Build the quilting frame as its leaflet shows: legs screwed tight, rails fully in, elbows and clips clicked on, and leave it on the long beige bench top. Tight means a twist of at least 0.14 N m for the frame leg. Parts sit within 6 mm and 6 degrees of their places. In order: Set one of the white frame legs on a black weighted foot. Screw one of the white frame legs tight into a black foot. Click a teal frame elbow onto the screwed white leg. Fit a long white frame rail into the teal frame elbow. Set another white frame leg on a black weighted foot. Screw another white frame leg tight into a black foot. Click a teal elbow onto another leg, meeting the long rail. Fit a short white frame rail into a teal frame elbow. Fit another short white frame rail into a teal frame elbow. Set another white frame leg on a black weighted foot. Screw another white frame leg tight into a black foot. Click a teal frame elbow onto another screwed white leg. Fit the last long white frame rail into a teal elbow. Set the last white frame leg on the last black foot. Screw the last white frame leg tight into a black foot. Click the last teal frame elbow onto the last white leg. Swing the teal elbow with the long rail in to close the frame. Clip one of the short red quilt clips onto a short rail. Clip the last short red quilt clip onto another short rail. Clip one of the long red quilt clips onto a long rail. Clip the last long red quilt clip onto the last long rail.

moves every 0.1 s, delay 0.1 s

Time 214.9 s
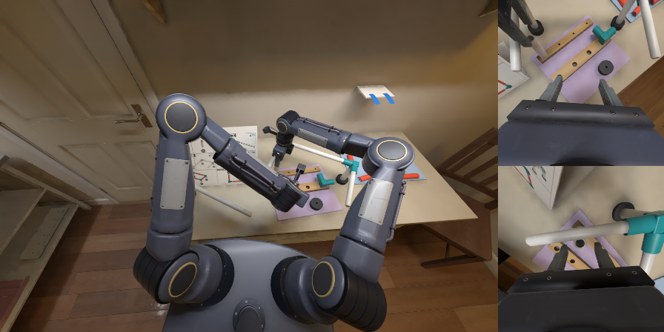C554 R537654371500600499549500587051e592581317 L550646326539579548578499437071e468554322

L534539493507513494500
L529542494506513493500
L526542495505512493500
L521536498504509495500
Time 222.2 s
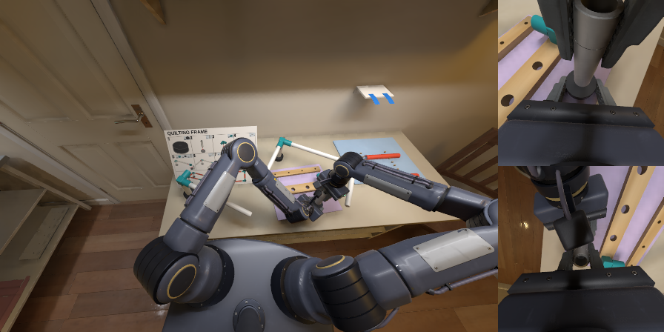C554 R581662328500600500457500590026e627577271 L582683330564564543555500417054e492594331

R499505499
R499505499
R499504499
R499502499
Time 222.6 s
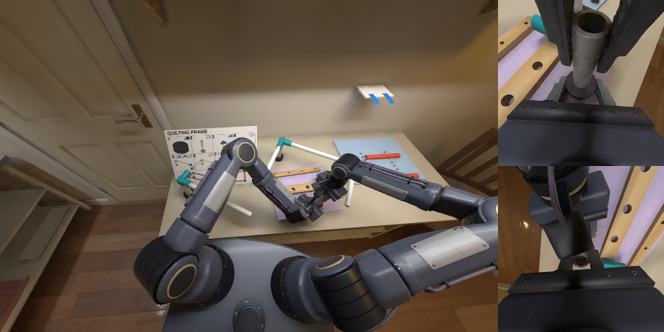C554 R581665329500600500457500590026e627578273 L582683329564564543555500417054e492594331

R499501499
hold
hold
R499501499500521499500e500500501
R499501499501542499500
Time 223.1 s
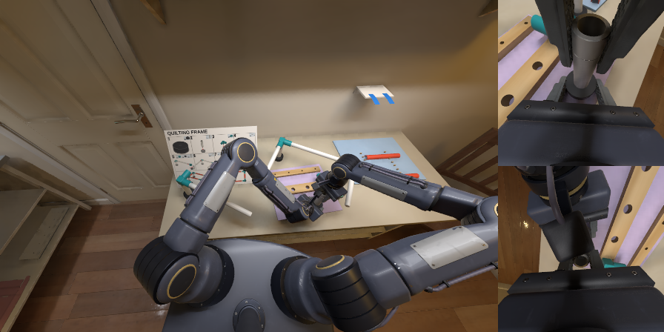C554 R581665329500600500460501592026e627578273 L582683330564564543555500417054e492594331

R499501499501550499500e496493502
R499501499500552500500
R499501499500551500500e496492502
R499501498500552499500
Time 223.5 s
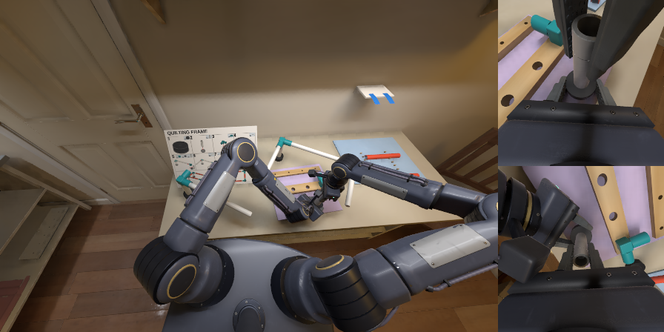C554 R581665329500600500531500595026e626575273 L582683330564564542555500417054e492594331

R499501498500553499500e495492503
R499501498500552500500
R499501498500552500500e495492503
R499501498500552499500
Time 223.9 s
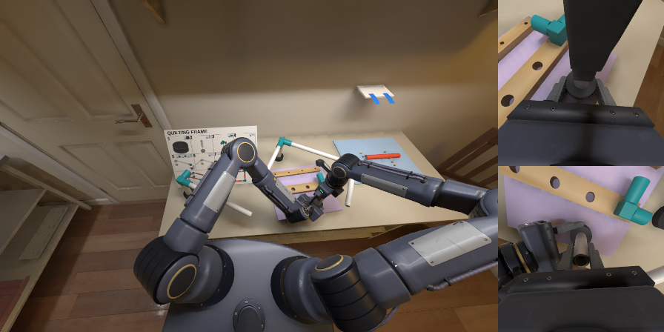C554 R581665329500600500588500547026e624571274 L582683329564564543555500417054e492594331

R498501498500553499500e494492504
R498501498500552500500
R498501497500552500500
R498501497500552500500e493492504
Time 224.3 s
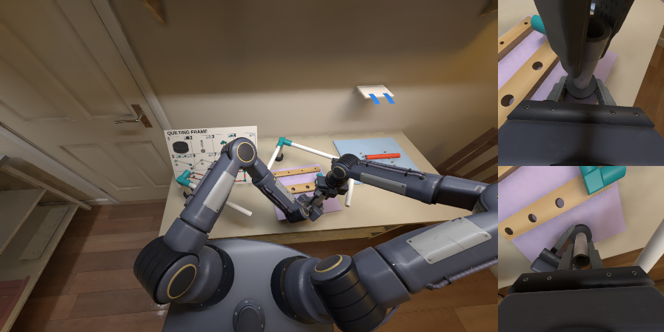C554 R581665329500600500596500473026e621567275 L582683330564564542555500417054e492594332

R498501498500552500500
R498502498500553500500e493493505
R498501498500552500500
R498501498500553500500e492493505
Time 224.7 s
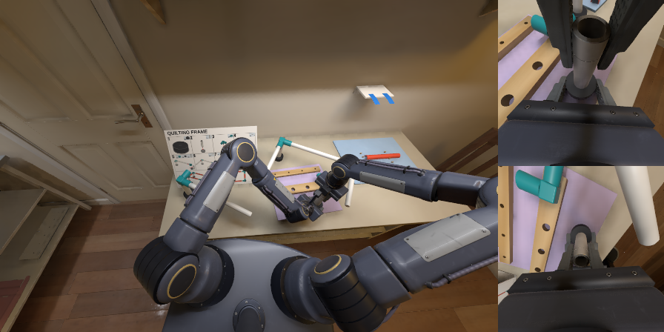C554 R581665329501600500551500414026e618562276 L582683330564564542555500417054e492594332

R497502498500553500500
R497502498500552500515e492493505
R497502498500551500512
R497502499500548500500e492494506
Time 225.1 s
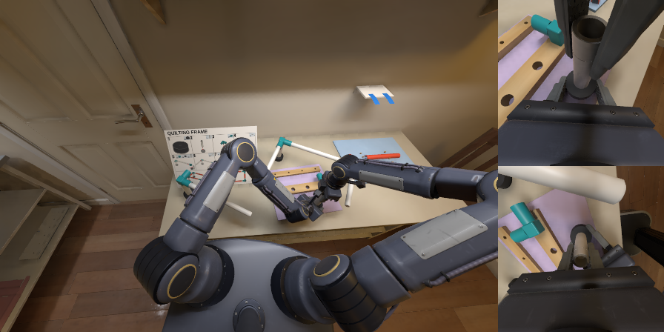C554 R581665329501600500477500403026e614558277 L582683330564564542555500417054e492594332

R497502499500532500500
R498502499500508500500
R499499499499481500500
R499498499499460500500e508509498
